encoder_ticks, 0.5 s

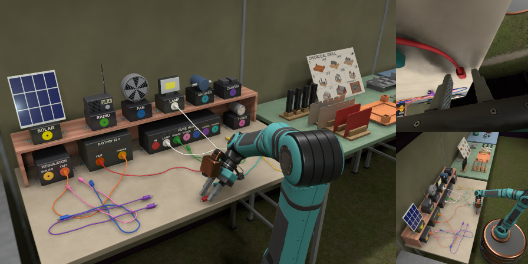R joints 5 -14 134 41 88 -130, 392 115 20, -28 69 -67, -93 -38 0, 34. Base. Camera -638 446 819, 86 -25 -45, -28 -96 -1
2110,1885,3578,2515,3046,568,34,0,0,2048

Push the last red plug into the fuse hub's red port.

2111,1885,3579,2515,3045,567,0,0,0,2048
